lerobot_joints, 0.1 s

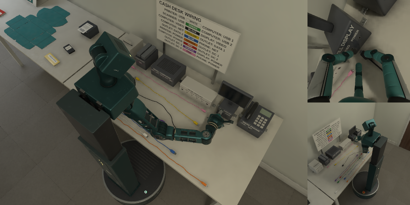R joints 63 23 75 84 -68 100, 496 -366 49, 74 6 -67, -67 -5 -74, 34, tips 0 -25 152, 22 13 153, -22 13 152. Torso joints 595. Base. Camera -262 -474 1292, 41 34 -85, 62 -79 -3
{"j1.pos": 62.7, "j2.pos": 23.4, "j3.pos": 74.7, "j4.pos": 84.3, "j5.pos": -67.7, "j6.pos": 100.1, "grip.pos": 23, "thumb_x.pos": 0.0, "thumb_y.pos": -24.9, "thumb_z.pos": 152.2, "index_x.pos": 21.8, "index_y.pos": 12.6, "index_z.pos": 152.7, "middle_x.pos": -21.9, "middle_y.pos": 12.6, "middle_z.pos": 152.5, "t1.pos": 594.6, "forward.pos": 0.0, "left.pos": 0.0, "turn_left.pos": 0.0}

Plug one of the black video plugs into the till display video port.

{"j1.pos": 61.5, "j2.pos": 24.0, "j3.pos": 68.6, "j4.pos": 86.6, "j5.pos": -65.3, "j6.pos": 94.1, "grip.pos": 23, "thumb_x.pos": 0.0, "thumb_y.pos": -25.5, "thumb_z.pos": 152.2, "index_x.pos": 22.2, "index_y.pos": 12.1, "index_z.pos": 152.7, "middle_x.pos": -22.0, "middle_y.pos": 12.3, "middle_z.pos": 152.5, "t1.pos": 594.7, "forward.pos": 0.0, "left.pos": 0.0, "turn_left.pos": 0.0}
